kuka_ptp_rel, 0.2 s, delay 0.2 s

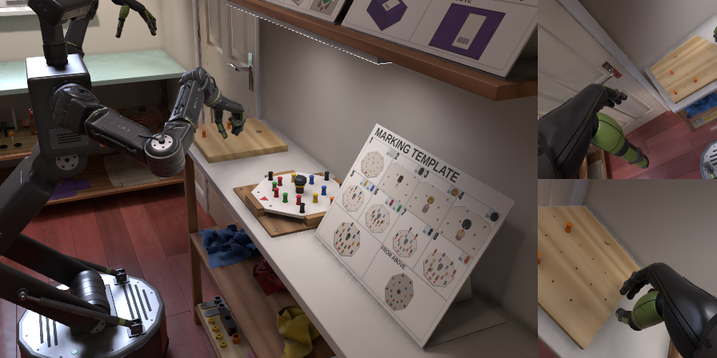R joints 67 56 -51 121 61 -82 40, 483 -201 89, 8 2 -100, 96 28 8, 22, tips 15 28 125, 24 65 125, 6 66 126, -10 40 66, -22 40 59. L joints 147 51 -79 119 114 -106 73, 287 175 343, 0 0 -100, -100 0 0, 96, tips 15 12 123, 21 -106 124, 4 -106 125, -13 -107 122, -28 -104 102. Torso joints 326. Base. Camera -25 -1737 685, 35 84 -42, 92 -38 0

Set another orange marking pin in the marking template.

R: PTP_REL {A1 2.14, A2 -6.33, A3 -3.58, A4 0.74, A5 -1.56, A6 -1.31, A7 2.18}
R: GRIP(22.0)
L: PTP_REL {A1 0.02, A2 -0.02, A3 0.01, A4 -0.05, A5 0.01, A6 -0.03, A7 -0.02}
